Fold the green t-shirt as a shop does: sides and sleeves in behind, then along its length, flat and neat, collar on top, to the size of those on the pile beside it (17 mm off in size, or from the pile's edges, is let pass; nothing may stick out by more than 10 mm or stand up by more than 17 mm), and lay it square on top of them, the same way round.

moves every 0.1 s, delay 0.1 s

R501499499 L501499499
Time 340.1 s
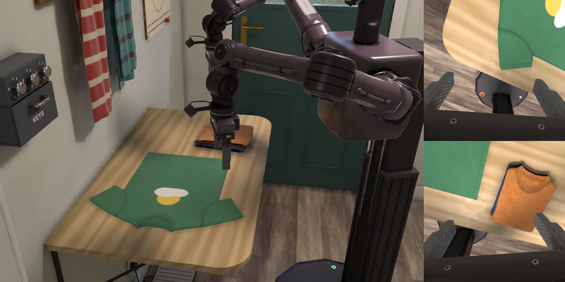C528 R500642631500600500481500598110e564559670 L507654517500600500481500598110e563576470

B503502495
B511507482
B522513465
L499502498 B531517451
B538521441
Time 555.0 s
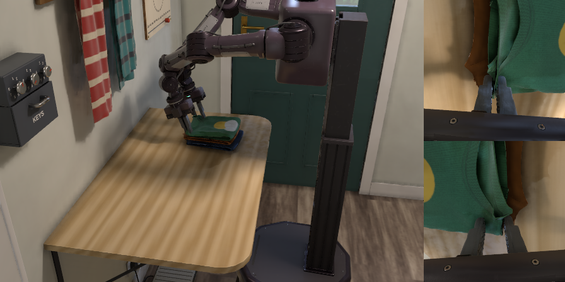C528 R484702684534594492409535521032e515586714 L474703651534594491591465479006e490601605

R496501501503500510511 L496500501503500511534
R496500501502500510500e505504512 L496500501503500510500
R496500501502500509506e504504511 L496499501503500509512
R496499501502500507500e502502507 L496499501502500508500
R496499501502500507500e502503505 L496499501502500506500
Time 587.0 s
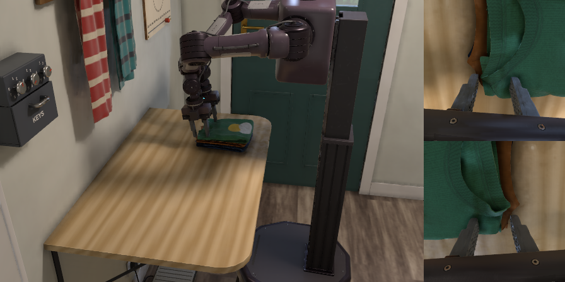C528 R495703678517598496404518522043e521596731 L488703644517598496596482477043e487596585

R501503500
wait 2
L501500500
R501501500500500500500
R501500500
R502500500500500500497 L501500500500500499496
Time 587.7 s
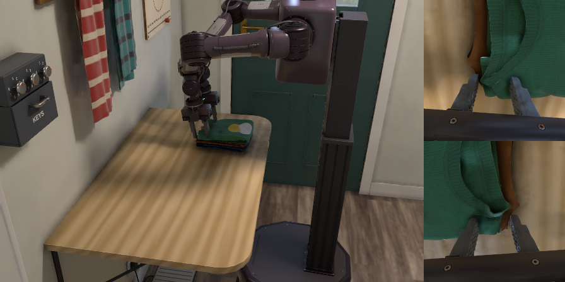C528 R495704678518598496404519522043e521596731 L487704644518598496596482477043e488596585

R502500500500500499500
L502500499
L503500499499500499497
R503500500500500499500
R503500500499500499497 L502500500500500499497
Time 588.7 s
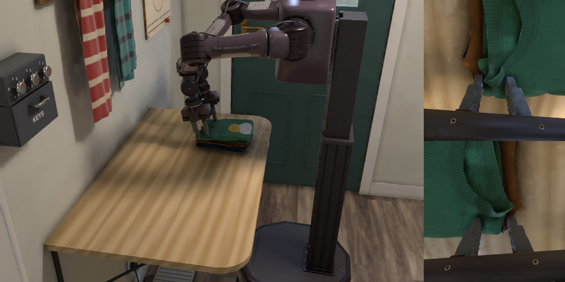C528 R496704677524597494406525522032e521597729 L489704643524597494594475478027e488597586

R504500499499500496497 L503499499499500496497
R505500499499500495500 L504500499499500496500
R505501499498500494497 L504500499499500495497
R504501499498500494500 L503500499498500494500
R504500499498500493497 L503499499498500493497
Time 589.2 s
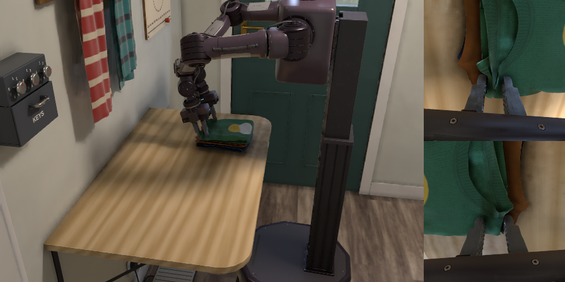C528 R497703677533594492408534521026e520599727 L490704643533594492592467479021e488598589

R504500499498500491500 L504499499498500492500
R504500499498500493497 L503499499498500493497
R504501499499500495500 L503499499499500495500
R504501499500500497497 L503499499499500498497
R505500499500500499500
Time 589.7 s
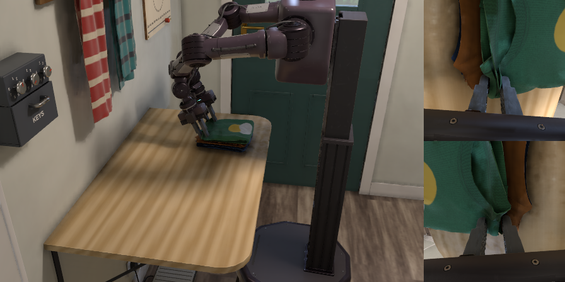C528 R498703677544589490413545520018e518600722 L491703643544589490587455480012e488600594

R504500499500500500497 L502499499500500500497
L502499499
R502500500500500500497 L502500500500500500497
L501500500
R501500500500500500497
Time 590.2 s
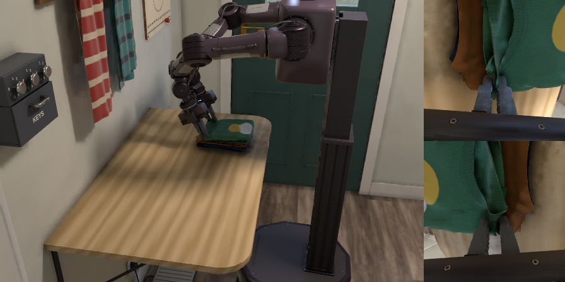C528 R499703677544589490413545520013e518600723 L491703643544589489587455480006e488600594

hold
R501501501500500500497
hold
hold
hold
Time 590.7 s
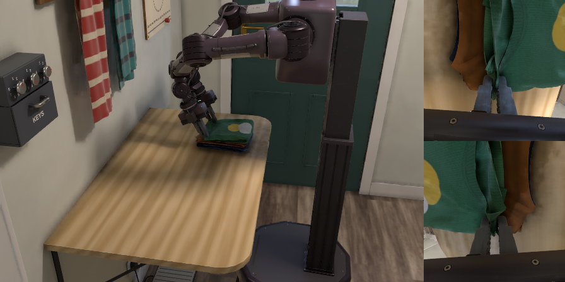C528 R499703677545589489414546520010e518600722 L491703643544589489587455480006e488600594

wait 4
R500499501 L501498499
R500497501 L501496499
R500496501 L501496500
R500496501501500501497 L501497500
L501498500
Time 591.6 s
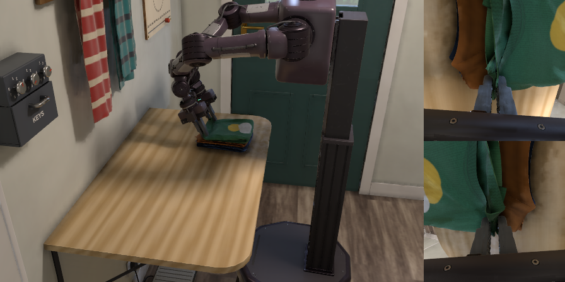C528 R499702677545589490413546520009e518599723 L491702643544589489587455480006e488599593

R500499501 L500498501
R499499501
R499499501 L499499501
R499499501500500501500 L499499501
R499499502 L499499501
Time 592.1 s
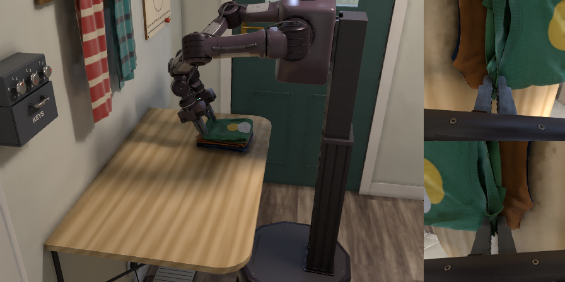C528 R498701677544589490413545520008e518599723 L491701643544589489587455480006e488599594

R499500502 L498500502500500501500
R499500502 L498500502
R499499502500500501500 L498499502
R498499503 L498499502501500501500
R498500503 L497499503
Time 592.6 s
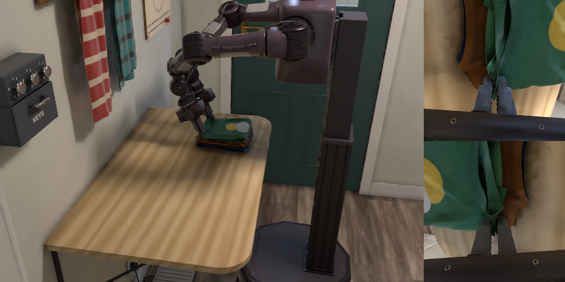C528 R497701679543590489413544520008e518599723 L489701645543590490587456479006e488599595

R498500502501500501500 L497500503
hold
R501499501
L501499499
hold
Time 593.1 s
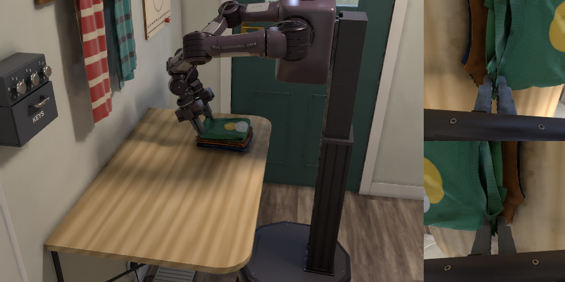C528 R496701679543590490412544521008e518599723 L488701646543590490587456479006e488599597

hold
R501500500
L501500500500500501500
R501501500500500501500 L501501500
R501502500 L501502499500500501500
R501503500500500501500 L502502499500500501500
R501502500501500502508 L502501499500500502510
